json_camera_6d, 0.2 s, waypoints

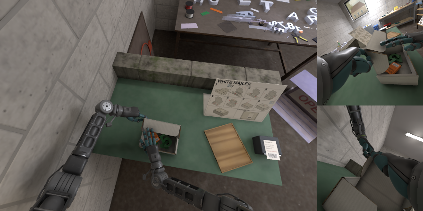R -60 213 821, -19 -48 86, -15 -85 -51, 29, tips 55 104 74, 27 144 97, 5 153 102, -18 141 102. L -126 90 821, 23 50 84, -95 31 8, 0, tips 33 -78 95, 29 -108 121, 5 -40 64, -10 -38 59. Base. Head -5 66. Camera 1812, 0 -41 -91
{"right": {"position": [-0.060, 0.213, 0.821], "rotation": [-0.972, 0.221, -0.086, -0.147, -0.847, -0.511], "gripper": 0.029, "thumb": [0.055, 0.104, 0.074], "index": [0.027, 0.144, 0.097], "middle": [0.005, 0.153, 0.102], "ring": [-0.018, 0.141, 0.102]}, "left": {"position": [-0.126, 0.090, 0.821], "rotation": [0.215, 0.811, -0.544, -0.949, 0.306, 0.081], "gripper": 0.000, "thumb": [0.033, -0.078, 0.095], "index": [0.029, -0.108, 0.121], "middle": [0.005, -0.040, 0.064], "ring": [-0.010, -0.038, 0.059]}, "base": [0.000, 0.000, 0.000], "head": [-0.088, 1.151]}

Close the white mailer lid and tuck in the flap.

{"right": {"position": [-0.061, 0.251, 0.818], "rotation": [-0.963, 0.244, -0.111, -0.181, -0.897, -0.403], "gripper": 0.029, "thumb": [0.055, 0.104, 0.074], "index": [0.027, 0.144, 0.097], "middle": [0.004, 0.153, 0.102], "ring": [-0.019, 0.144, 0.096]}, "left": {"position": [-0.131, 0.113, 0.816], "rotation": [0.238, 0.823, -0.517, -0.943, 0.324, 0.082], "gripper": 0.000, "thumb": [0.033, -0.078, 0.094], "index": [0.030, -0.106, 0.122], "middle": [0.005, -0.040, 0.064], "ring": [-0.010, -0.038, 0.059]}, "base": [0.000, 0.000, 0.000], "head": [-0.089, 1.151]}
